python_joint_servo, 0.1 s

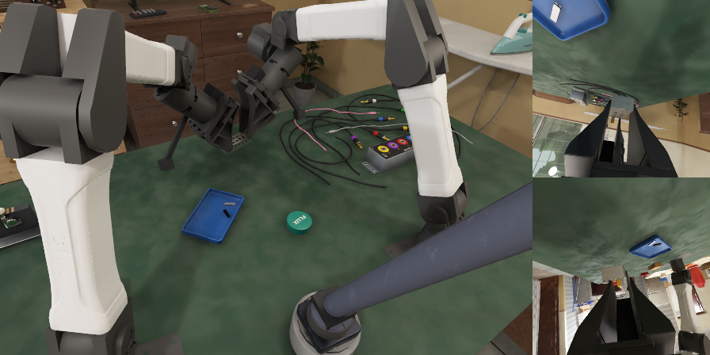R joints 22 32 74 66 40 -75, 423 -45 907, -19 74 -64, -98 -21 5, 26. L joints 29 20 96 30 55 -37, 418 12 886, 11 -72 -69, 98 20 -6, 29. Camera -145 192 1307, 67 -35 -66, -42 -91 5
right.servo_j([0.380, 0.551, 1.286, 1.156, 0.706, -1.316])
right.gripper.move(0.026)
left.servo_j([0.511, 0.355, 1.680, 0.527, 0.959, -0.644])
left.gripper.move(0.029)

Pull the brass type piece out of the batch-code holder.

right.servo_j([0.380, 0.551, 1.287, 1.149, 0.706, -1.316])
left.gripper.move(0.019)
